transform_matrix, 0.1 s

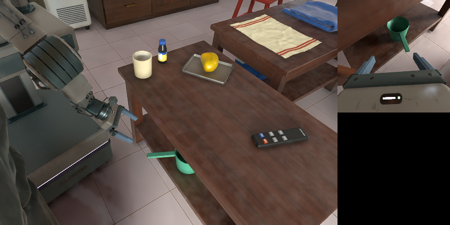R 381 254 333, 58 50 -65, 66 -75 0, 110. Camera 912 -100 1073, -48 51 -72, 71 70 3
matrix: 0.485 0.658 0.576 0.381 0.428 -0.753 0.500 0.254 0.763 0.004 -0.647 0.333; gripper: 0.110

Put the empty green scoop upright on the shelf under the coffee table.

done
